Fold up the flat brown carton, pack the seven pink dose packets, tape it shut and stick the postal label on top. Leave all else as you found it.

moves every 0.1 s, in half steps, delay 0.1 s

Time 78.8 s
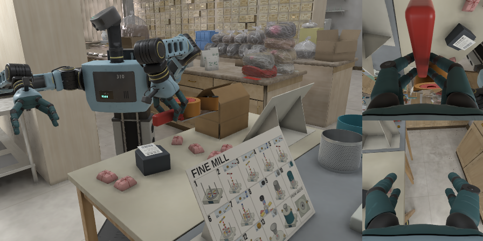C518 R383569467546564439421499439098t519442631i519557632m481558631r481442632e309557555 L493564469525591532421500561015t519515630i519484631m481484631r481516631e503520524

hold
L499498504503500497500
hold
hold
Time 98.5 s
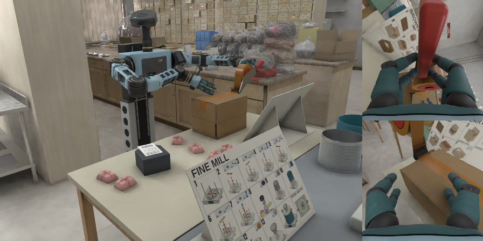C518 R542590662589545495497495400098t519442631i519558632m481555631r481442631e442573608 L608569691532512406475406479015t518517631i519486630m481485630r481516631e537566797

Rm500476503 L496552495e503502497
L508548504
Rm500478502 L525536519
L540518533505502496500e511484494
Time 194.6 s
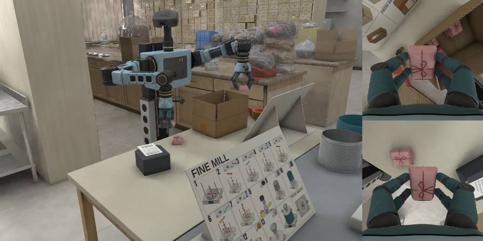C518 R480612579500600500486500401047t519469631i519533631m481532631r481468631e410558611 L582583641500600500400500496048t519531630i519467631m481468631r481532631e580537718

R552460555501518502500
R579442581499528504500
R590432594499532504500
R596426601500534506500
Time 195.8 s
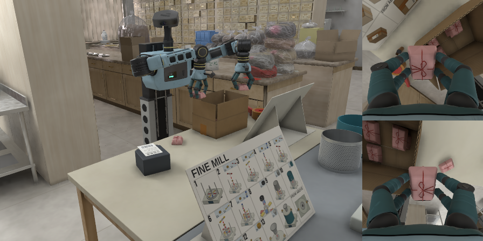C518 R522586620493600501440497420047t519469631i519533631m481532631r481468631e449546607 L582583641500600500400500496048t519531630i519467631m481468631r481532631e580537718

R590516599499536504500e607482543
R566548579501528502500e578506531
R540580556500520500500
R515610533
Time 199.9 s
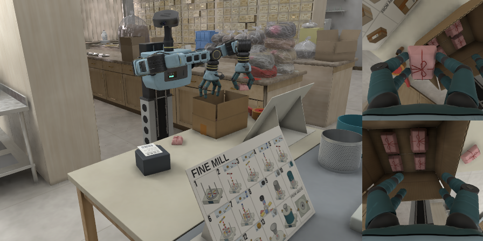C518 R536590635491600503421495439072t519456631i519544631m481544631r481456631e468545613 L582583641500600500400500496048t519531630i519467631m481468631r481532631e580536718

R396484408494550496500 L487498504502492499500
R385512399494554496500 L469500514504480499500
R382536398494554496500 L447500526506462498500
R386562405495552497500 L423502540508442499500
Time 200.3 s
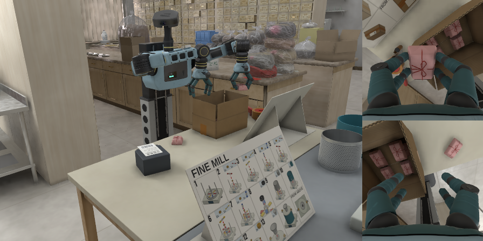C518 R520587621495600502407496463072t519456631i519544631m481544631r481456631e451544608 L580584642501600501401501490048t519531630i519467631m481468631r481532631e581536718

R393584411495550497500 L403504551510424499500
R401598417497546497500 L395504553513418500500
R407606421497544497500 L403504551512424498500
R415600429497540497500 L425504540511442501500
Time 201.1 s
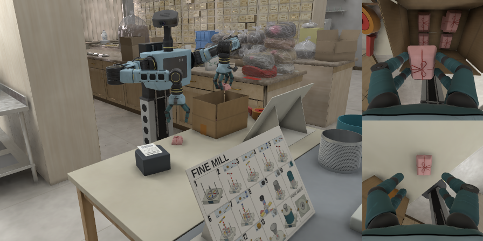C518 R492614597500600501400500507072t519456631i519544631m481544631r481456631e417556609 L558585653499600510424506436048t519531630i519467631m481468631r481532631e581532721

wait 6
L499498503
hold
hold
R501534504e505504496 L498534507
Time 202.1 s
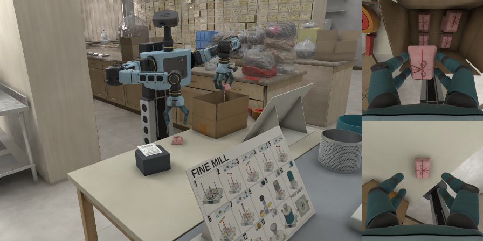C518 R491615596500600500400500509072t519456631i519544631m481544631r481456631e415557609 L557585653499599510424506435048t519531630i519467631m481468631r481532631e581532721

R501570504e509510497 L497570511
R501598504 L497606516e516536503
R501606502498502501500 L498620520e518544503
R501596504 L496628520e515544499
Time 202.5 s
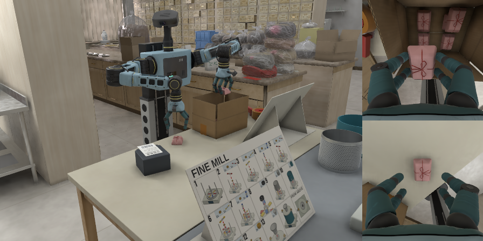C518 R491624596500600501400500509072t519456631i519544631m481544631r481456631e417558609 L557593654499599510424506436048t519531630i519467631m481468631r481532631e582535721

R499580504 L496630520
R499560504 L496628518
R499544503 L496620514498498501500
R499526503 L497602509
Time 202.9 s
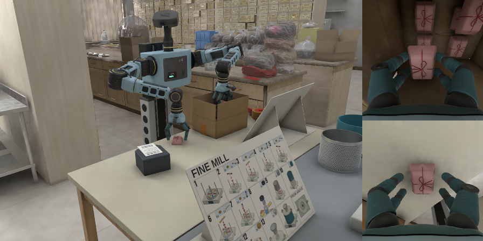C518 R491638596499600500400499510072t519456631i519544631m481544631r481456631e419562608 L557614657499599510424506435048t519531630i519467631m481468631r481532631e584543721

L498584507
L499560504
L499542504500500500500
hold
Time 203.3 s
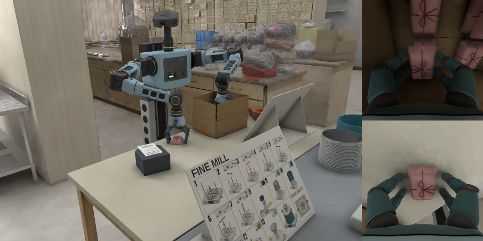C518 R491641596500600500400500510072t519456631i519544631m481544631r481456631e419563608 L556629658498599510424505435048t519531630i519467631m481468631r481532631e585550720

R501498502 L501510502
hold
hold
hold
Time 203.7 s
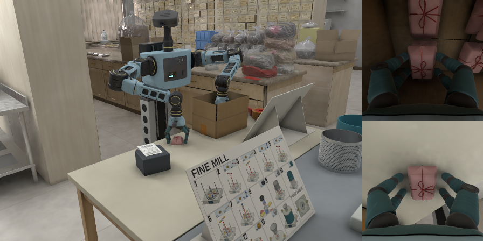C518 R491641596500600500400500510072t519456631i519544631m481544631r481456631e419563608 L556632658499599510424505435048t519531630i519467631m481468631r481532631e585551719

hold
hold
hold
R500498500
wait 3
Rt500505500i500495500m500495500r500506500 Lt500495500i500510499m500510499r500491499
Lt500498500i500504500m500503500r500497500
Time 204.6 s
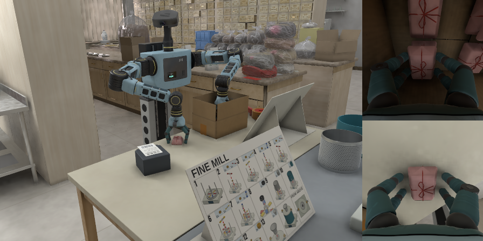C518 R491641596500600500400500510072t519456631i519544631m481544631r481456631e419563608 L556632658499600510424505435048t519531630i519467631m481468631r481531631e585551719

Rt500505500i500495500 Lt500501500i500499500m500499500r500501500
Rt500505500i500495500m500495500r500505500 Lt500503500i500497500m500497500r500503500
Rt500505500i500495500m500495500r500505500 Lt500505500i500495500m500495500r500505500
Rt500505500i500495500m500495500r500505500 Lt500508500i500493500m500493500r500508500
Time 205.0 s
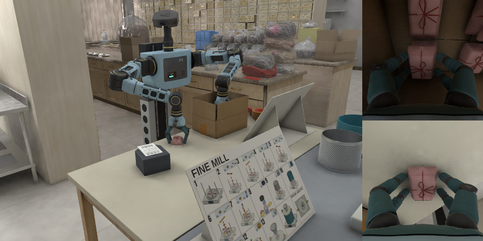C518 R491641596500600500400500510060t519462631i519539631m481539631r481463631e419563608 L556632658499599510424505435053t519533630i519464631m481465631r481534631e585551719

Rt500505500i500495500m500495500r500505500
Rt500505500i500495500m500495500r500505500 Li500498500m500497500r500504500
Rt500502500i500495500m500495500r500505500 Lt500501501
Rt500502500i500496500m500496500r500503500
Rt500505499i500491499m500491499r500508499
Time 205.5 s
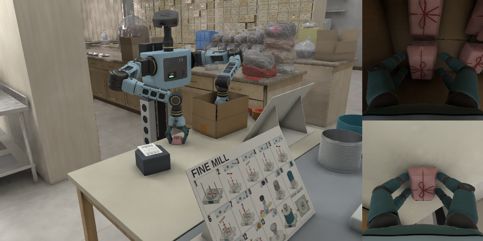C518 R491641596500600500400500510051t519467631i519534631m481534631r481467631e419563608 L556632658499599510424506435065t519540631i519459631m481460631r481540631e585551719

Rt500509499i500486498m500486498r500514498
Rt500509498m500486497r500514497 L499494503
L499470503
L501440502
R501496504 L502408499
R499490504t500507499 L501384497
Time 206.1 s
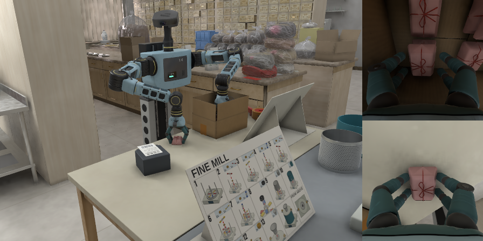C518 R491641596500600500400500510047t519469630i519533631m481533631r481469631e419563608 L556629658498599510424505435065t519540631i519459631m481460631r481540631e585550720

R501478504 L501362491
R501460504 L503348491e485432507
R506432506500496500500 L508346493e484434509
R513406513500494500500 L517352501
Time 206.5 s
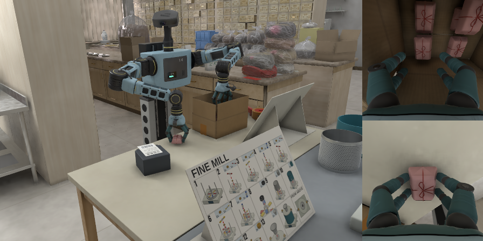C518 R491639596500600500400500510047t519469630i519533631m481533631r481469631e419562608 L557609656499600510424505435065t519540631i519459631m481460631r481540631e584541722

R525382525501486502500 L540380525
R540370537501482502500 L563412551
R552364550501474504500 L590448580
R561362558503472503500 L607474600
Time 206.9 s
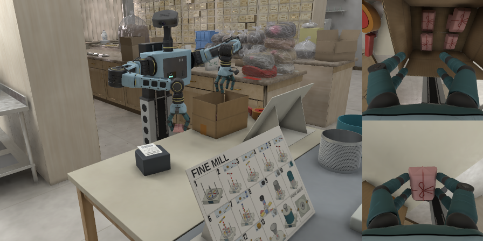C518 R495622598500600500400500504048t519469630i519533631m481533631r481469631e419558608 L562588658499600510424505435065t519540631i519459631m481460631r481540631e584533727

R564364561504468505500e577452489 L616488609
R567368564504466505500e584446493 L617496611
R574380570504462505500 L603500601
R583398578504460505500 L585502584
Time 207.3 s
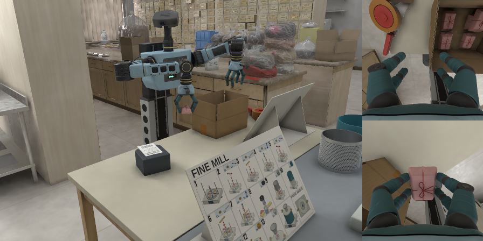C518 R505600607497600501401498487047t519469630i519533631m481533631r481469631e430551606 L580584674498600509424505435065t519540631i519459631m481460631r481540631e590535745

R594426587504454505500 L556502555
R603452595504450505500 L529500530
R609472599506446504500
R607484600508446504500
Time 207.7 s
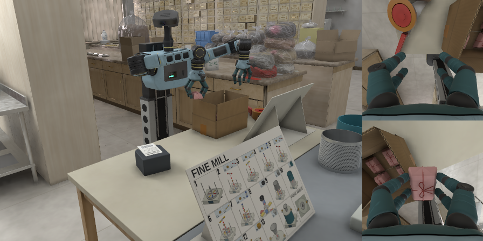C518 R519587620494600502407495464047t519469630i519533631m481533631r481469631e448544607 L591585684498600510424505435064t519540631i519459631m481460631r481540631e592538755

R595490591508452504500
R578496577505460503500
R550498551
hold
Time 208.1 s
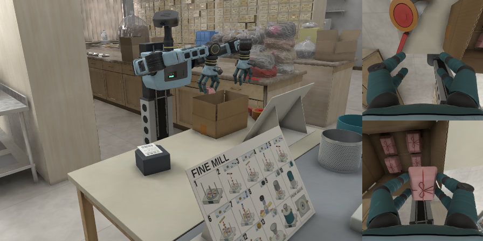C518 R536584635490599503421494439047t519469630i519533631m481533631r481469631e468542614 L591585685498599510424505435065t519540631i519459631m481460631r481540631e592538756

R507500508501496497500
hold
hold
L498500501
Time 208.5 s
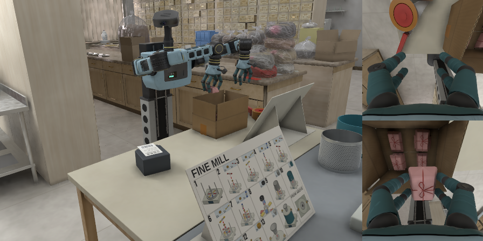C518 R539584638490599503424494435047t519469630i519533631m481533631r481469631e472542616 L591585685498599510424505435065t519540631i519459631m481460631r481540631e591538756

hold
hold
R495498497 L496500499
R493498498
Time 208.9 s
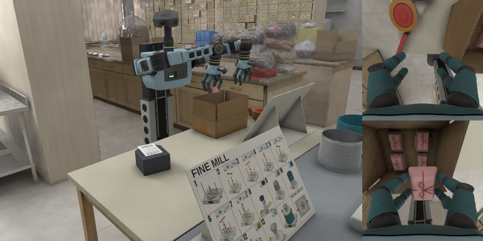C518 R539585638490599503424495435047t519469630i519533631m481533631r481469631e472542616 L591585685498599510424505435065t519540631i519459631m481460631r481540631e592538756

hold
L497498499
hold
hold
hold
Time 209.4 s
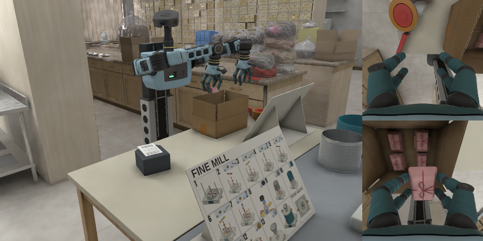C518 R539584638490599503424495435047t519469630i519533631m481533631r481469631e471542615 L591585684498599510424505435065t519540631i519459631m481460631r481540631e592538755

R494534502
R491570503e492526490
R484604503
R482620504
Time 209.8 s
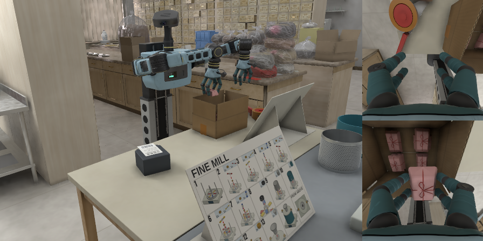C518 R538591638490599503424495435047t519469630i519533631m481533631r481469631e471544615 L591585685498599510424505435065t519540631i519459631m481460631r481540631e592538755

R482628504
R482632504
R484628503
R486620502
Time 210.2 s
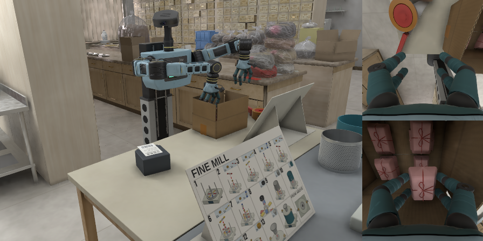C518 R536611638490599503424494435047t519469630i519533631m481533631r481469631e469552612 L591585684498599510424505435065t519540631i519459631m481460631r481540631e592538755

R490602501
R492584503
R494560502
R496542501
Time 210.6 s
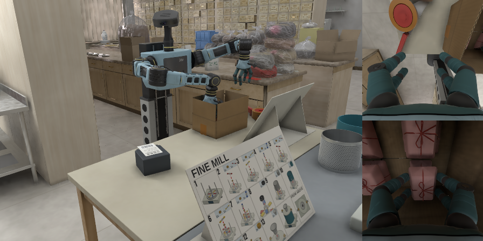C518 R535628639490599504424495435047t519469630i519533631m481533631r481469631e469561612 L591585684498599510424505435065t519540631i519459631m481460631r481540631e592538755

R498522501
hold
hold
hold
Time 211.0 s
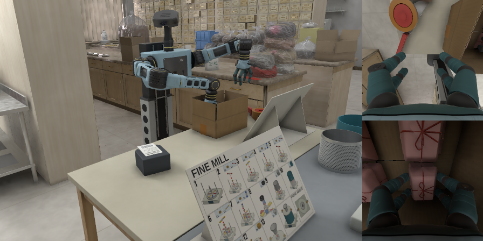C518 R535632639490599503424495435048t519469630i519533631m481533631r481469631e469563612 L591585685498599510424505435065t519540631i519459631m481460631r481540631e592538755

hold
Rt500505500i500490498m500490499r500509499 Lt500506500i500494500m500494500r500506500
Rt500502500i500497500m500497500r500503500 Lt500518500i500482500m500482500r500518500
Rt500499500i500501500m500501500r500499500 Lt500527498i500471498m500471498r500530498
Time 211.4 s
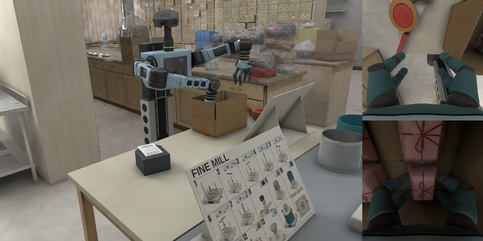C518 R535632639490599503424495435048t519468631i519533631m481533631r481468631e469563612 L591585684498599510424505435069t519543632i519457631m481458631r481542631e592538755

Rt500497500i500503500m500503500r500497500 Lt500535489i500463489m500463489r500537489
Rt500495500i500505500m500505500r500495500 Lt500537483i500460481m500460481r500540481
Rt500492500i500507500m500506500r500492500 Lt500528484r500529483
Rt500494500i500505500r500494500 Lt500516489m500482488
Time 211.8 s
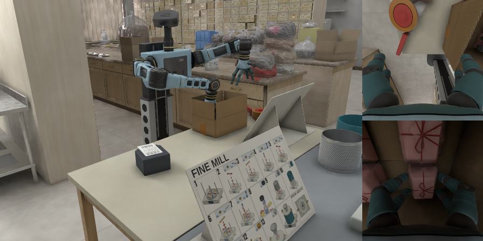C518 R535632639490599503424495435055t519464631i519537631m481536631r481465631e469563612 L591585684498599510424505435112t519584621i519417621m481418621r481583621e592538755

hold
R498496501
R498474501
R498446501
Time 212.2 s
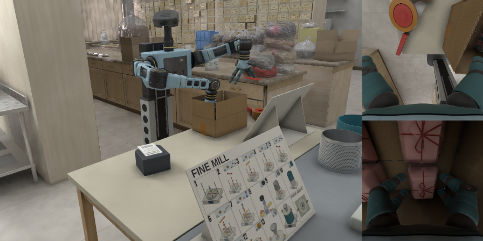C518 R535632639490599503424495435064t519460631i519540631m481540631r481461631e469563612 L591585684498599510424505435112t519592615i519406613m481406613r481594613e592538755

R500414500
R502394499500502500500
R508374497
R509360497
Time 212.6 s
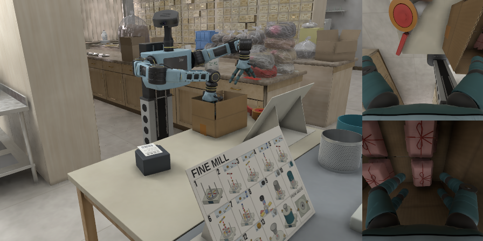C518 R535619638491600503424495435064t519460631i519541631m481540631r481460631e468558612 L591585684498599510424505435112t519592615i519406613m481406613r481594613e592538755

R513354496e513430513
R513354496
R511370496
R508394499
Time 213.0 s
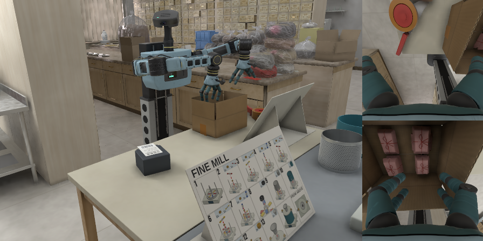C518 R538596638491600503424495436064t519460631i519541631m481540631r481460631e469548613 L591585684498599510424505435112t519592615i519406613m481406613r481594613e592538755

R504430499
hold
hold
hold
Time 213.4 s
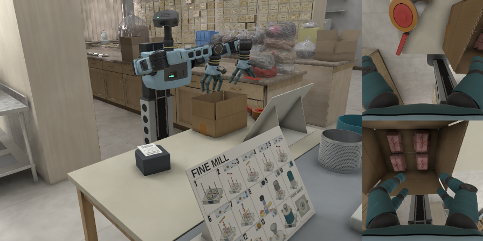C518 R539585637490599503424495436064t519460631i519541631m481540631r481460631e471542615 L591585685498599510424505435112t519592615i519406613m481406613r481594613e592538755

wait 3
L496498501
hold
hold
R501486477496484480500t500488500i500511500m500512500r500488500 L531488505496500499500
R506474454493466458500t500482500i500518500m500518500r500482500 L570478507492502496500
R510460429486452439500r500483500 L604470510488502496500e498498513
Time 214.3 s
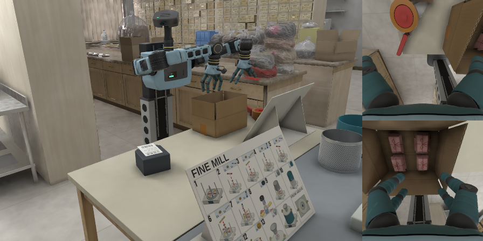C518 R539584636495600502426497433074t519454631i519545632m481545632r481456631e470542615 L593584685498600509424505435112t519592615i519406613m481406613r481594613e592538756

R511454418481444428500 L620466513487502494500
R512452410475442424500i500504499 L626464513485502492500
R512452408468442422500 L626466513485502492500
R512452410462444424500 L613470511487502494500
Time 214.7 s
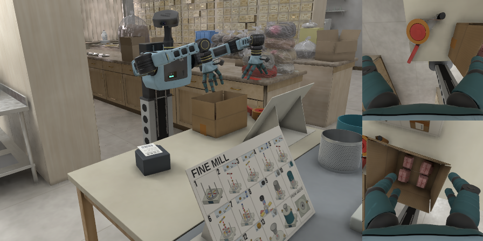C518 R542577622533594496452513413099t519442631i519558631m481557631r481443631e454544608 L612579686501600502424501436112t519592615i519406613m481406613r481594613e591538758

R512454414459450427500 L594476511490500495500
R510460423462458437500 L559484508
R507468437466466448500 L531490505496500495500
R504478461476478466500
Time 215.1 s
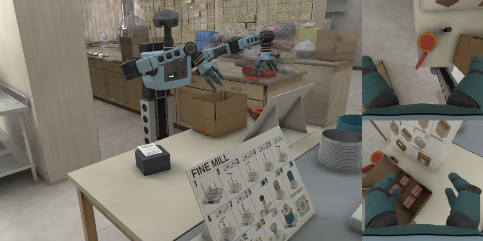C518 R546569609568573492482506402099t519442631i519558631m481558631r481442631e437550606 L627575687502600496423499436112t519592615i519406613m481406613r481594613e591538756

R501488479
hold
hold
hold
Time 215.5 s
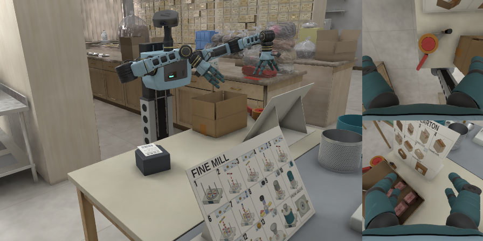C518 R546567605576565492490500401099t519442631i519558631m481558631r481442631e431553606 L628575687504600496423500436112t519592615i519406613m481406613r481594613e591538756

hold
B497497500
B490488500
B479475500
B470465500
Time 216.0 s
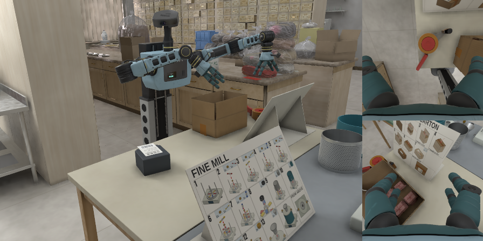C518 R545568605576565492489500401099t519442631i519558631m481558631r481442631e428553606 L627576687503600496423500436112t519592615i519406613m481406613r481594613e589538756

B466460500
B467461500
B472467500
B482479500
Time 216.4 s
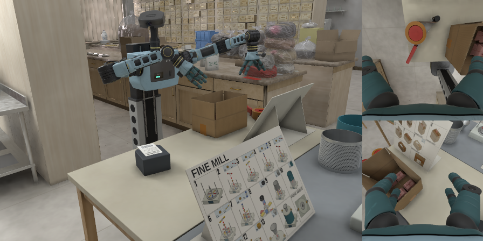C518 R522567604576564492489500401099t519442631i519558631m481558631r481442631e408553605 L603574686504600496423501436112t519592615i519406613m481406613r481594613e568538755

B493491500
hold
R508500504500500500500
hold
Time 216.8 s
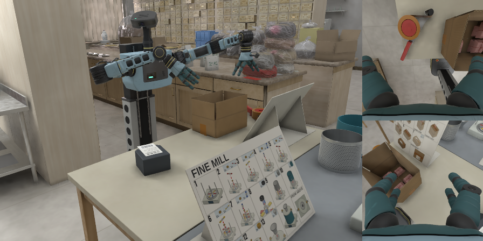C518 R516567603576565492489500401099t519442631i519558631m481558631r481442631e401554604 L597575686504600496423500436112t519592615i519406613m481406613r481594613e561538754

hold
hold
hold
hold
